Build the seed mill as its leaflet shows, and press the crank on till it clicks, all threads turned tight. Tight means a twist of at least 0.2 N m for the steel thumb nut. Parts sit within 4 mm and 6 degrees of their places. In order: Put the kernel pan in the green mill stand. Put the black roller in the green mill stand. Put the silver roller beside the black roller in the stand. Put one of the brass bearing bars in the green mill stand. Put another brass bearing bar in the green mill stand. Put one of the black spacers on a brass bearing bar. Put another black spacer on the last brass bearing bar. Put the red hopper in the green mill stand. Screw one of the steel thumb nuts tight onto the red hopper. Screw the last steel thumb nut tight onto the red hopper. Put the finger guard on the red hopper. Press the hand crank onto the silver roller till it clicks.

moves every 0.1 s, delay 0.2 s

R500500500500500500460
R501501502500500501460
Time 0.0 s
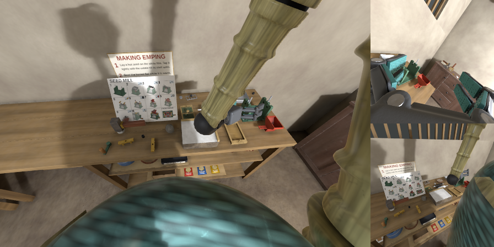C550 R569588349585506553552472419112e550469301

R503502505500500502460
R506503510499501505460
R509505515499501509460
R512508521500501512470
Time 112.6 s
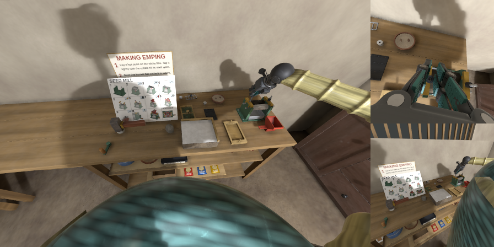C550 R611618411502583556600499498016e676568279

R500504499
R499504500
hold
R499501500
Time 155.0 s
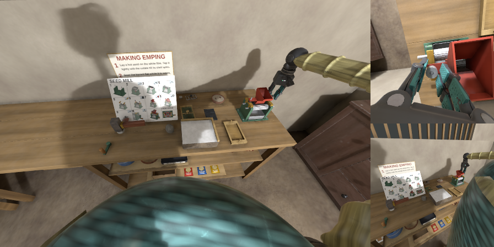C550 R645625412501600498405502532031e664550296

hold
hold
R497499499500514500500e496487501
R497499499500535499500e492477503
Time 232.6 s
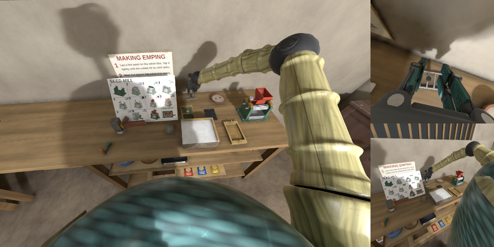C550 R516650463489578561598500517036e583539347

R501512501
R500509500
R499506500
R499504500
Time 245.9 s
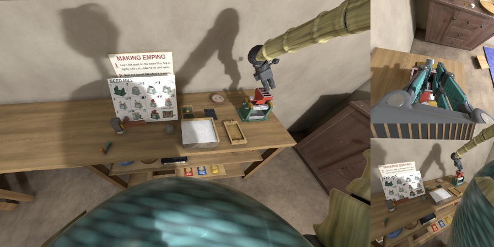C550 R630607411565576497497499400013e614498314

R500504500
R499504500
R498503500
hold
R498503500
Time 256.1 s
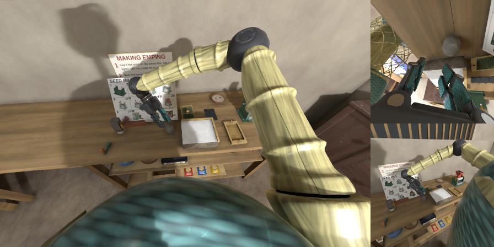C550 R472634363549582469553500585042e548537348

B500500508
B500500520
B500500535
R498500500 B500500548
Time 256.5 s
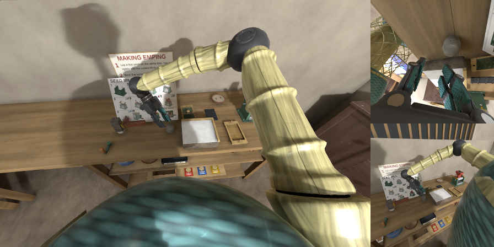C550 R472634363549582469553500585042e548537349

B500500558
R498500499 B500500566
B500500571
B500500573
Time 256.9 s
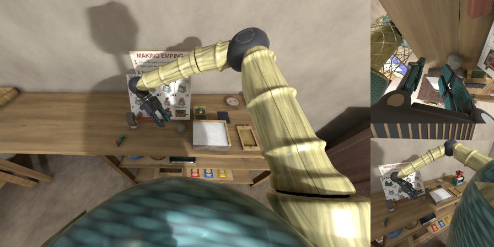C550 R472634363549582469553500585042e548537348

B500500571
B500500567
B500500559
B500500549
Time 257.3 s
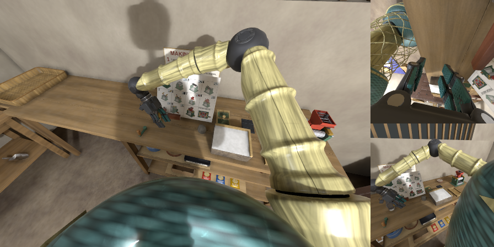C550 R472634363549582469553500585042e547537348

B500500536
R502499500 B500500521
B500500508
R502500500
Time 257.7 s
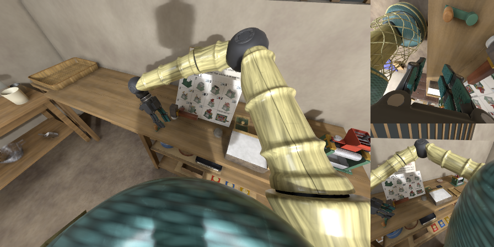C550 R472634363549582469553500585042e548537348

hold
R500500500
hold
hold
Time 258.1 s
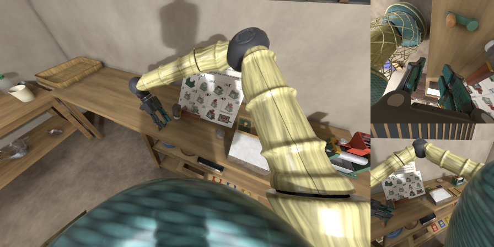C550 R472634363549582469553500585042e548537348

R500501502
R499503505
R498506511
R497508517
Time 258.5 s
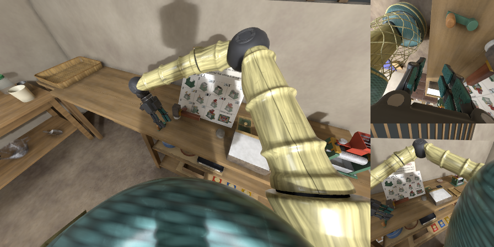C550 R472634363549582469553500585042e548537349

R496511523
R495514527
R495515528
R495513525
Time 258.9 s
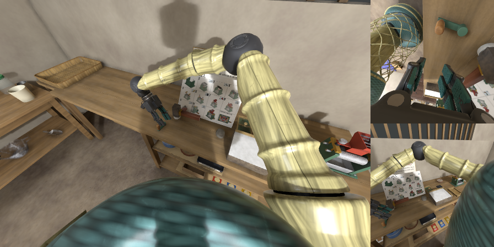C550 R471638370549581469553500585042e545541349

R496510520501500500500
R497507514
R498505508
R499502505
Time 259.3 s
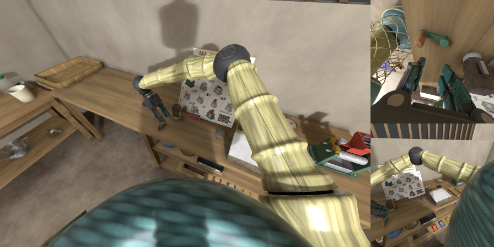C550 R469643381549581469554500584042e539548350

hold
hold
hold
R500502501
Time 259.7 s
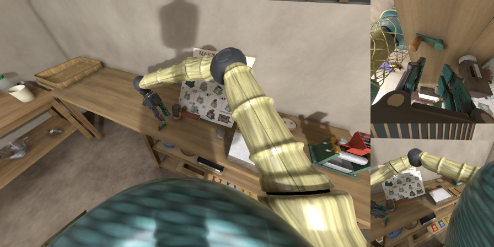C550 R468645384549582469553500585042e538550350

R499505502500501500500
R499509502
R499513502
R499516502
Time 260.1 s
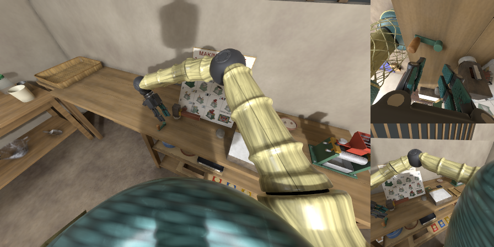C550 R468646384549582469554500584042e537551351

R499517503500501500500
R499517502
R499517500
R499514500
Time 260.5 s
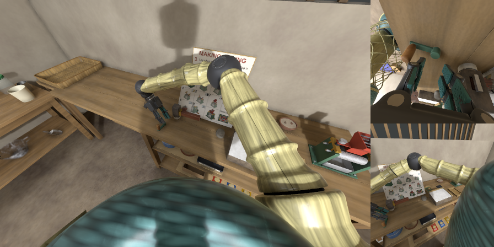C550 R468653386548581468555500584042e536555351

R499511500
R499507500
R500504500
hold
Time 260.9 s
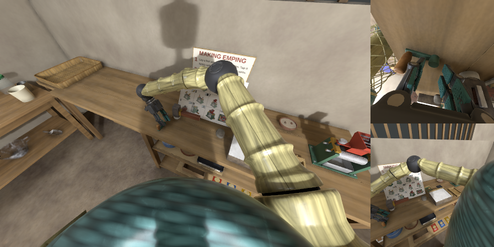C550 R468659385549581468555500584042e534560351

hold
hold
R500500500500500500460
R500500500500500500460
R500500500500500500464
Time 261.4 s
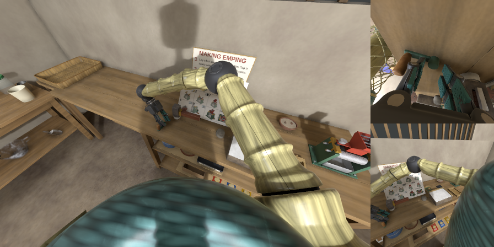C550 R468660386548582468555500584042e534560351

hold
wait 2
R500497499
R500493499
R500485500
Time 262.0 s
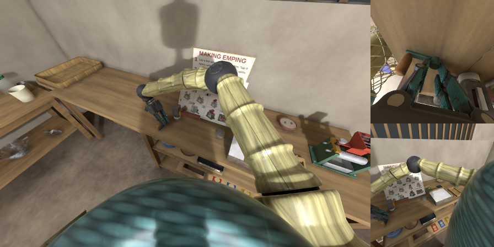C550 R468660386548582468555500584023e534560351

R500479500
R500473498
R501469496500500500500
R502466490
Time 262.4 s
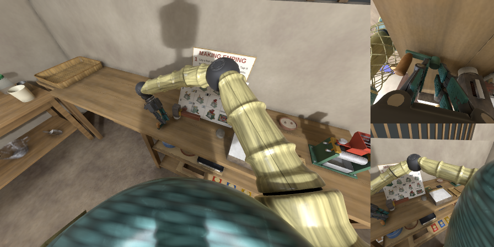C550 R468654385548582468555500584023e535557351

R504465484
R505465477
R505466473
R506470472
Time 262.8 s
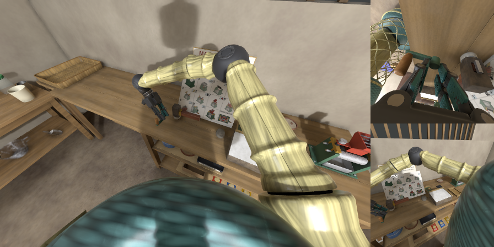C550 R469640381548582469555499584023e540546350

R505475474
R504481479
R503486485
R502492491
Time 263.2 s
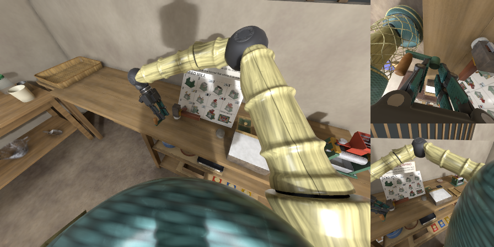C550 R471627370548582469554499584023e547535348

R502495495
hold
hold
hold
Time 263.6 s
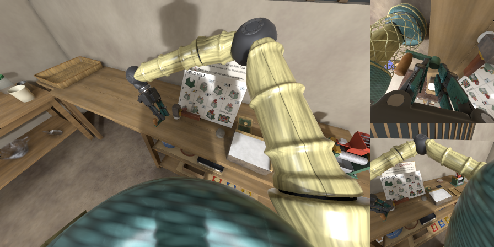C550 R472622365548582469555500584023e549531347

hold
hold
B500500493
B500500480
B500500466
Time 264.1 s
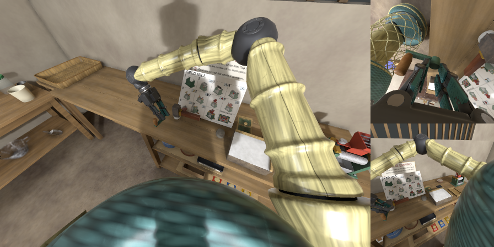C550 R472622365548582468555500584023e550531347

B500500453
R502499500 B500500442
B500500434
B500500429
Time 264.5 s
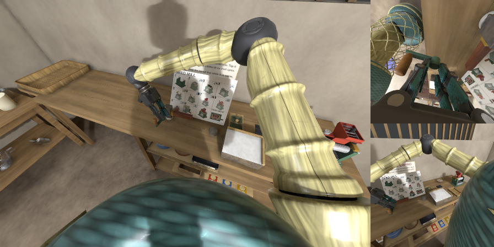C550 R472622365548582468555500584023e550531347

B500500427
R500500499 B500500428
B500500432
B500500439
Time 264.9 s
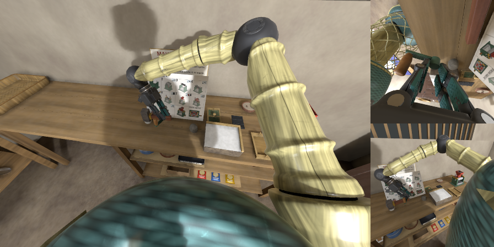C550 R472622365548582468555500584023e550531347

B500500450
B500500462
R498499500 B500500476
R498499500 B500500490
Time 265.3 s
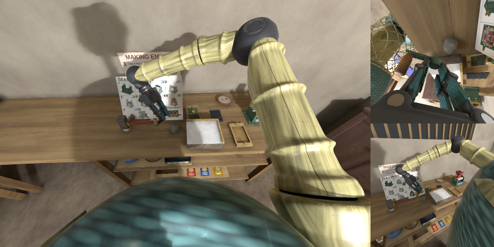C550 R472622365548582468555500584023e550531347

R497500499
hold
R500500500
hold
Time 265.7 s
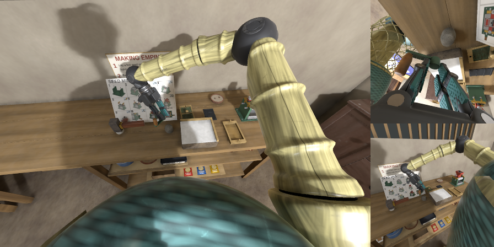C550 R472622365548582468555500584023e549531347

hold
hold
R503499501501499501500
R508497502503498503500
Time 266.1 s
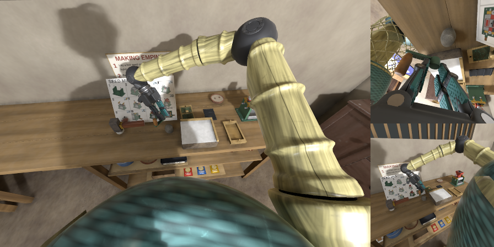C550 R472623365548582468555500584023e549531347

R517495504506497506500
R526493506509495509500
R535491508512493512500
R542489510514492514500
